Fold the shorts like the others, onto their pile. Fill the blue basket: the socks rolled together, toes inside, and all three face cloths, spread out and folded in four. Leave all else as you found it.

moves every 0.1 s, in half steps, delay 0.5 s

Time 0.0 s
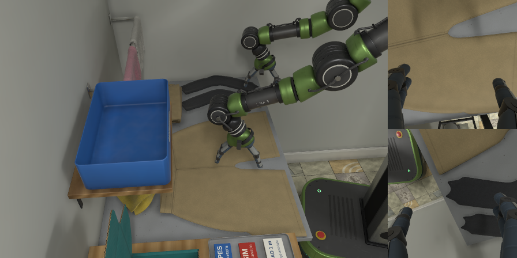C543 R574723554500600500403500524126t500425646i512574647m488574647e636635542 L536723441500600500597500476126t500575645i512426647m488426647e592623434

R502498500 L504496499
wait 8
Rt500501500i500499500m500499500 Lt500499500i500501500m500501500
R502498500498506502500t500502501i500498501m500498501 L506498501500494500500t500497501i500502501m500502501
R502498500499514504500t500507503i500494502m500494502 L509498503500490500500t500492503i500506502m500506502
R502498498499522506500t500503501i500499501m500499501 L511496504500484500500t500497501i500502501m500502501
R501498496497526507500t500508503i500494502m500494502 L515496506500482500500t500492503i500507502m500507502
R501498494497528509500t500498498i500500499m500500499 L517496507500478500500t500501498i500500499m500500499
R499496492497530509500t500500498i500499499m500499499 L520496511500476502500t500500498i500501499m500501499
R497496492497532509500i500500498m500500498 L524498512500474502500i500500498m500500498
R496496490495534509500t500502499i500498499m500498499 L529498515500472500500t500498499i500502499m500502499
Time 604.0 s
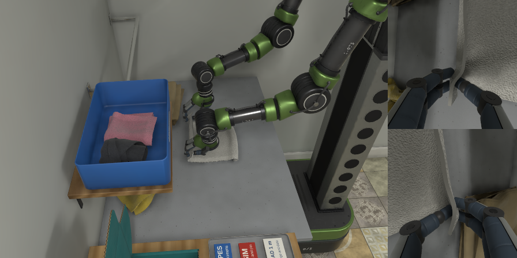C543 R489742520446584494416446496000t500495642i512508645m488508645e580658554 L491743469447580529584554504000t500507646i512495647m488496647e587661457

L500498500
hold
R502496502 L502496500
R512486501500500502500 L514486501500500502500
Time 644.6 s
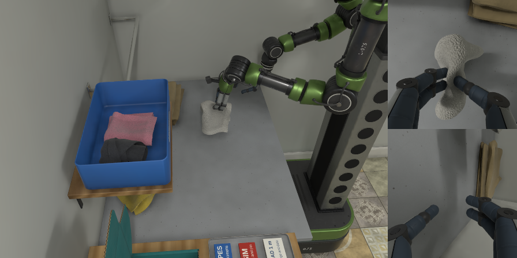C543 R551731562423564497436423497043t500470646i512530647m488530647e662652577 L520713511469595500498500600007t500510642i512487646m488486646e617666459

L483426485501498510500
L481430485500500508500
L479430485498500508500
L479432485498500506500
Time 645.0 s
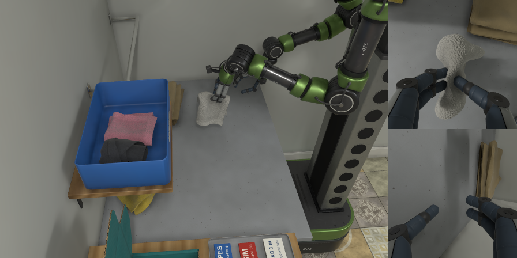C543 R550731562423564497436423497043t500470646i512530647m488530647e662652577 L518700508462592498496500600007t500510642i512487646m488486646e617666459

L477430485498500506500
L475430486500500506500
L475430485500500508500
L473430484500498508500
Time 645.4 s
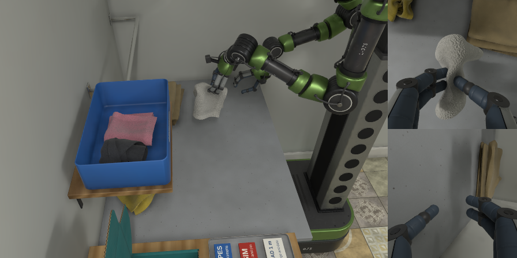C543 R551731562423564497436423497043t500470646i512530647m488530647e662652577 L515688506457590499496500600007t500510642i512487646m488486646e615666460

L473430484498498508500
L471430484498500506500
L471430484498500506500
L469430482500500506500
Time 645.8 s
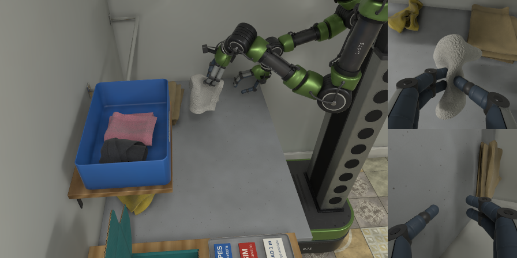C543 R550731562423564497436423497043t500470646i512530647m488530647e662652577 L510677504454589498496500600007t500510642i512487646m488486646e609665461

L469430482500500506500
L469430482500500506500
L469430482498500506500
L467432480498500506500
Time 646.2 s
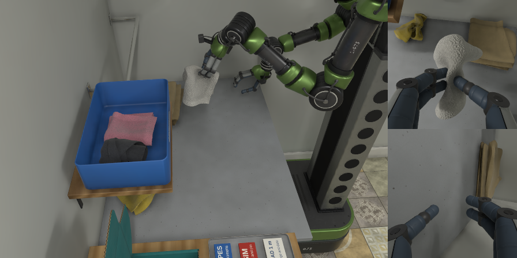C543 R550731562423564497436423497043t500470646i512530647m488530647e662652577 L506666501451587498496500600007t500510642i512487646m488486646e602664463

L467432478498500506500
L466434476500498506500
L467432478
L466430474
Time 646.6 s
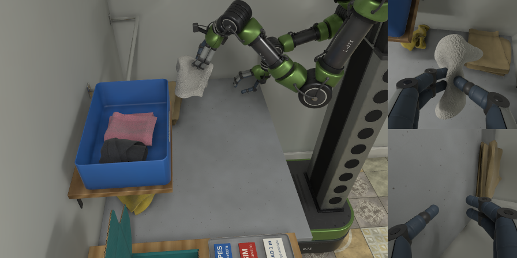C543 R550731562423564497436423497043t500470646i512530647m488530647e662652577 L500655498448585498496500600007t500510642i512487646m488486646e593662465

L464426472
L464426470
L462426468
L462426466500500498500
